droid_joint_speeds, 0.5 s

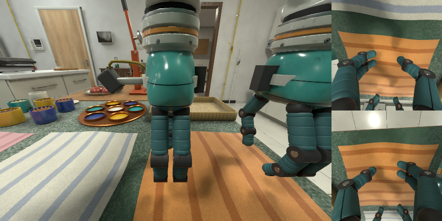R joints 111 72 -90 140 85 -74 -87, 338 -161 47, 1 0 -100, -100 -1 -1, 45, tips 0 -32 145, 12 30 146, -12 30 146. L joints 136 36 -107 123 -82 55 108, 332 -6 46, -1 0 -100, 100 0 -1, 45, tips 0 31 145, 12 -30 146, -12 -30 146. Torso joints 396. Base. Head 0 22. Camera 190 0 179, 93 0 -38, 0 -100 0

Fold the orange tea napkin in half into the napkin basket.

[-0.09, -0.04, -0.05, -0.01, -0.14, 0.03, 0.03, 0.64, 0.000, 0.000, 0.000, 0.000, 0.000, 0.000, 0.000, 0.000, 0.000, -0.07, -0.04, -0.05, -0.06, -0.08, -0.03, 0.00, 0.65, 0.000, 0.000, 0.000, 0.000, 0.000, 0.000, 0.000, 0.000, 0.000, 0.000, 0.000, 0.000, 0.000, 0.00, 0.00]
